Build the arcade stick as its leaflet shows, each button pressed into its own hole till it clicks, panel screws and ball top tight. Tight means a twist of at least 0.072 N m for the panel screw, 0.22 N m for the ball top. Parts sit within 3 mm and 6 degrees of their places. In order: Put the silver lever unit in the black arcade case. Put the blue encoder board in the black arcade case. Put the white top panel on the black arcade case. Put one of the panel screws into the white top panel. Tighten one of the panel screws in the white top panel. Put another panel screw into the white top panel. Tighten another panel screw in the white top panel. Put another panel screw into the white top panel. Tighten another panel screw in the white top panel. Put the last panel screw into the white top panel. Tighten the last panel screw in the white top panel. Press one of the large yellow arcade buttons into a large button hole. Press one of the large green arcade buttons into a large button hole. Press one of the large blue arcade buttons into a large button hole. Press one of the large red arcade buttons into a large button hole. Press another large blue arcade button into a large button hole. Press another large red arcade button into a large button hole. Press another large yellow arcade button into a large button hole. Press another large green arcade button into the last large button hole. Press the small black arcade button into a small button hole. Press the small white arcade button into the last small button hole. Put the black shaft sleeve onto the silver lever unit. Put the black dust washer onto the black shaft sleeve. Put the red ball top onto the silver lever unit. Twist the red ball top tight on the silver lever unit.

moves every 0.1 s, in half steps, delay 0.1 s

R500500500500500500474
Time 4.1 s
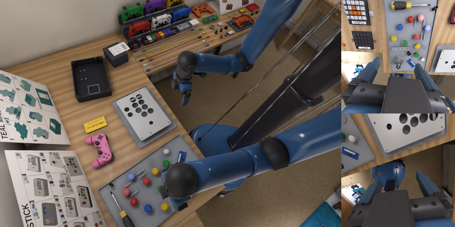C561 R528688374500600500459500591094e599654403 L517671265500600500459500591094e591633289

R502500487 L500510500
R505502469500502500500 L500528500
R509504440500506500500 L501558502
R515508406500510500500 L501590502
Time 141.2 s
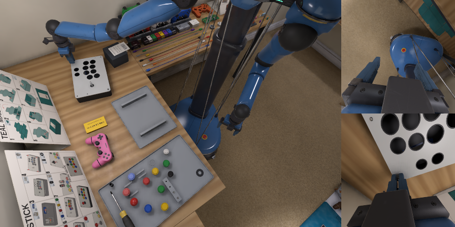C561 R372724451500600500512500401013e451654442 L609759362500600500411500545094e643676430

hold
hold
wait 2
R500500500500456500500
R500500500500412500500
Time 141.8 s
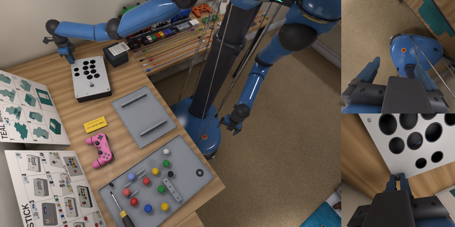C561 R372724451500600500515500401015e451654442 L609759362500600500411500545094e643676430

R500498500500396500500
R500498500500394500500
R500500500500396500500
R500500500500396500500
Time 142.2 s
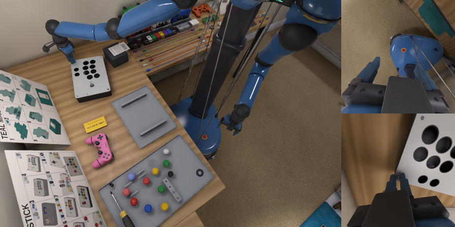C561 R372724451500600500581500441015e450654442 L609759362500600500411500545094e643676430

R501500502500394500500
R501500502500394500500
R500498500500396500500
R500498500500396500500
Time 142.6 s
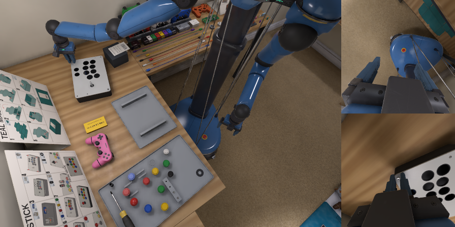C561 R372724451500600500599500517015e451654442 L609759362500600500411500545094e643676430

R502500499499396498500
R502500499499394498500
R500498500500394500500
R500500500500396500500
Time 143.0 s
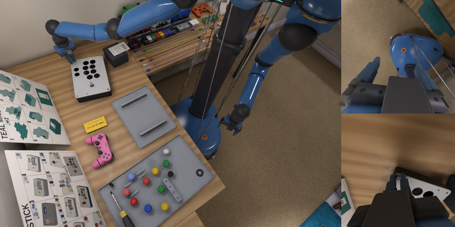C561 R372724451500600500556500583015e451654442 L609759362500600500411500545094e643676430

R500500500500396500500
R500498500500394500500
R501500502500394500500
R500500500500396500500
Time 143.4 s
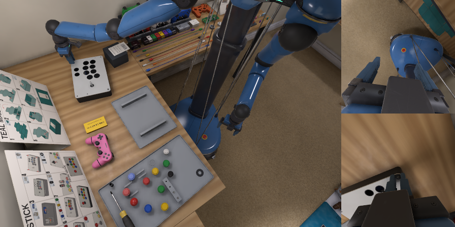C561 R372724451500600500479500598015e451654442 L609759362500600500411500545094e643676430

R500500500500396500500
R500498500500396500500
R500498500500394500500
R500500500500394500500
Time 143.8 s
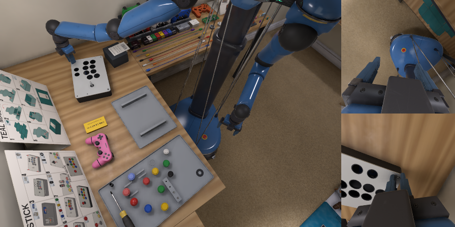C561 R372724451500600500416500554015e451655442 L609759362500600500411500545094e643676430

R500500500500396500500
R500500500500396500500
R500498500500394500500
R500498500500394500500
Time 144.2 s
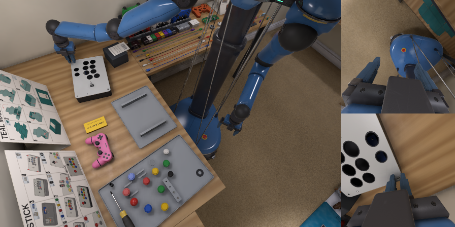C561 R372724451500600500403500476015e451654442 L609759362500600500411500545094e643676430

R500500500500396500500
R500500500500400500500
R500502500500424500500
R500504500500452500500
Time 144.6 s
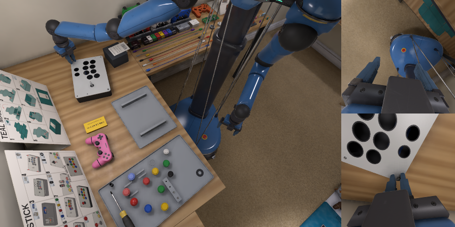C561 R372724451500600500446500416015e451654442 L609759362500600500411500545094e643676430

R500504500500478500500
R500502500500494500500
hold
R503502500500500500485
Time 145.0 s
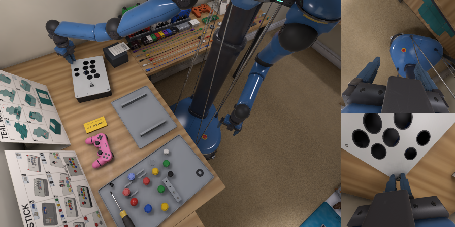C561 R372724451500600500459500409015e450654442 L609759362500600500411500545094e643676430

hold
hold
hold
hold
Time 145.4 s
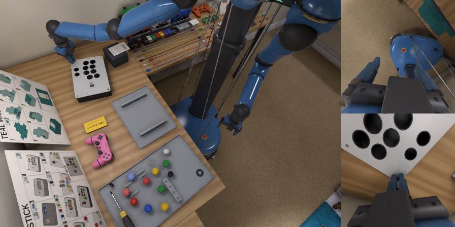C561 R372724451500600500460500409008e451654442 L609759362500600500411500545094e643676430

hold
R500502500500508500500
R500502500500544500500
R500502500500582500500
R500502500500600500500
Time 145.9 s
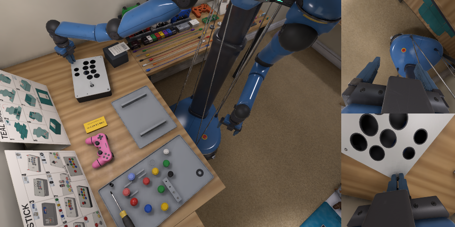C561 R372724451500600500447500415008e451654442 L609759362500600500411500545094e643676430

R500502500500604500500
R500502500500604500500
R500502500500604500500
R500502500500604500500
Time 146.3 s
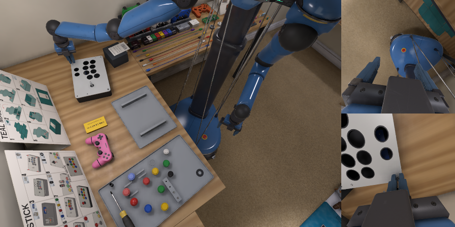C561 R372724451500600500403500476008e451654442 L609759362500600500411500545094e643676430

R500502500500604500500
R500502500500604500500
R500502500500604500500
R500502500500604500500
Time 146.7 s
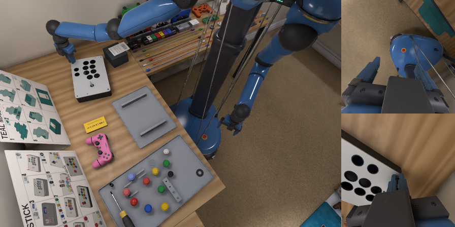C561 R372724451500600500414500552008e451654442 L609759362500600500411500545094e643676430

R500502500500604500500
R500502500500602500500
R500502500500602500500
R500502500500604500500
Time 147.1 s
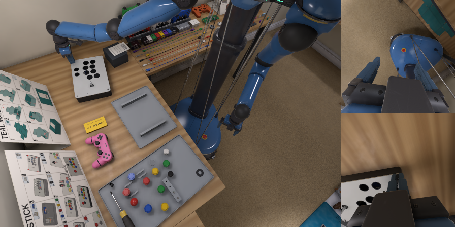C561 R372724451500600500476500597008e451654442 L609759362500600500411500545094e643676430

R500502500500604500500
R500502500500602500500
R500502500500602500500
R500502500500602500500
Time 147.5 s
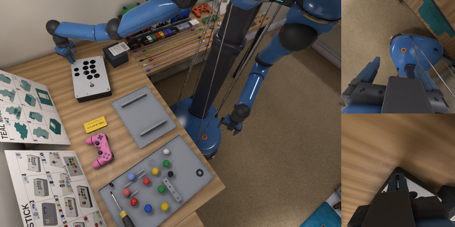C561 R372724451500600500552500585008e451654442 L609759362500600500411500545094e643676430

R500502500500604500500
R500502500500604500500
R500502500500602500500
R500502500500602500500
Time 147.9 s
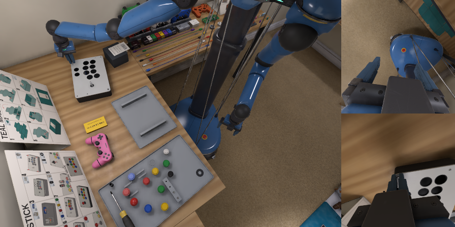C561 R372724451500600500597500523008e451654442 L609759362500600500411500545094e643676430

R500502500500600500500
R500502500500588500500
R501502502500576500500
R500502500500570500500
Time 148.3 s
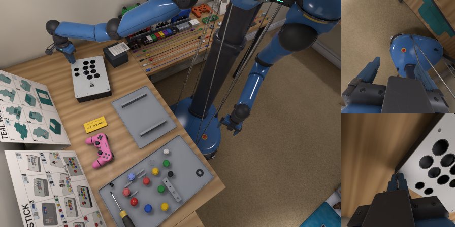C561 R372724451500600500588500452008e451654442 L609759362500600500411500545094e643676430

R500502500500568500500
R500502500500562500500
R500502500500556500500
R500502500500550500500
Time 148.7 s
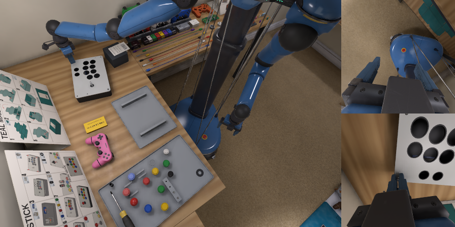C561 R372724451500600500553500415008e451654442 L609759362500600500411500545094e643676430

R500502500500544500500
R500502500500542500500
R500502500500538500510
R500502500500522500507
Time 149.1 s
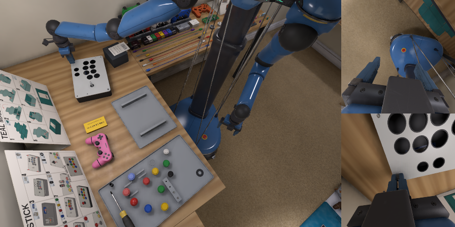C561 R372724451500600500520500402008e451654442 L609759362500600500411500545094e643676430

R500502500500508500500
hold
hold
hold
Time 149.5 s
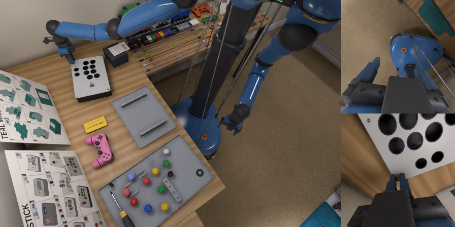C561 R372724451500600500510500400018e451654442 L609759362500600500411500545094e643676430

hold
hold
R500486500
R503468497500498500506
R513448484500490500500
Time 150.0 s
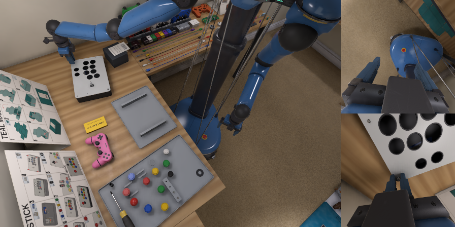C561 R372723451500600500510500400015e451655442 L609759362500600500411500545094e643676430

R530440464500480500500
R553460439500468500500
R572486418500458500500
R580500409499452498500
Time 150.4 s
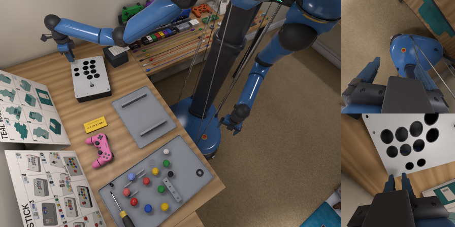C561 R379713444499600500524500403021e458664438 L609758362500600500411500545094e643676430

R577502406500450497500
R568502401500448497500
R556502393499448498500
R545500386499448498500
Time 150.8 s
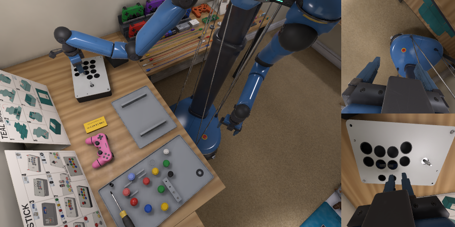C561 R395713423500600500558500418021e472676429 L609759362500600500411500545094e643676430

R538500384500448500500
R537500385500450500500
R537500385499452498500
R541500387499454498500
